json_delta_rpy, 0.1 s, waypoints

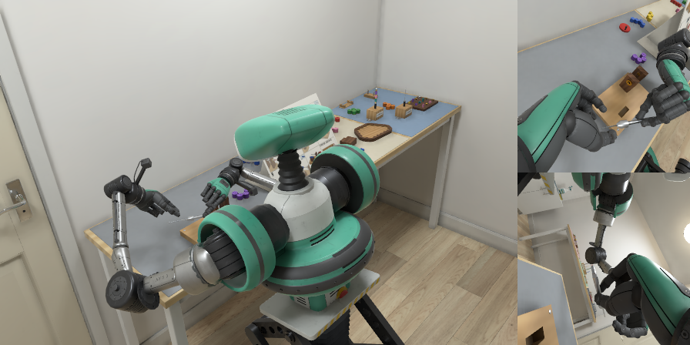R 451 15 926, 4 84 -54, -71 40 58, 0, tips 16 38 124, 16 55 125, 7 45 63, -10 43 56, -22 42 51. L 507 90 949, -56 -50 -67, -82 46 35, 20, tips 15 -22 125, 15 -72 126, 6 -43 74, -10 -40 66, -21 -39 60. Base. Camera -600 697 1773, 65 -57 -50, -69 -72 -6

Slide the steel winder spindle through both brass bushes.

{"right": {"position": {"x": 0.3, "y": 0.2, "z": 1.2}, "rotation": {"roll": 0.6, "pitch": -0.1, "yaw": -0.7}, "thumb": {"thumb_x": 1.9, "thumb_y": 19.9, "thumb_z": -7.9}, "index": {"index_x": 3.8, "index_y": -19.1, "index_z": -8.5}, "middle": {"middle_x": -0.1, "middle_y": -0.5, "middle_z": 1.0}, "ring": {"ring_x": -0.3, "ring_y": -0.6, "ring_z": 0.3}, "little": {"little_x": 0.5, "little_y": -0.4, "little_z": 0.3}}, "left": {"position": {"x": -6.9, "y": -7.3, "z": -5.0}, "rotation": {"roll": 0.2, "pitch": -1.1, "yaw": 0.8}, "thumb": {"thumb_x": 0.1, "thumb_y": 0.2, "thumb_z": 0.0}, "index": {"index_x": -0.1, "index_y": -0.1, "index_z": 0.0}, "middle": {"middle_x": 0.0, "middle_y": 0.1, "middle_z": 0.0}, "little": {"little_x": -0.7, "little_y": 0.0, "little_z": -0.6}}, "base": {"forward": -0.1, "left": 0.2, "turn_left": 0.0}}
